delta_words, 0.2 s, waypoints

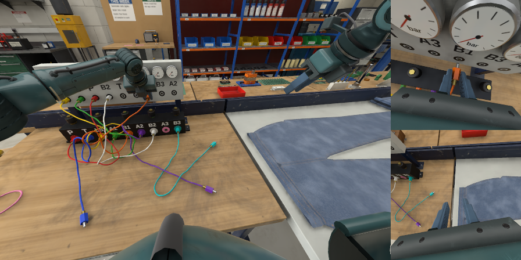R 305 154 394, -20 85 49, 92 -1 39, 32. L -218 259 557, -8 81 58, 99 -1 16, 18. Base. Camera 455, 0 63 77, 100 0 0

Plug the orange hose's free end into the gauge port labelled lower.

R up 1 tipaway 0 L up 2 away 8 tipaway 0 close 18 B500500500
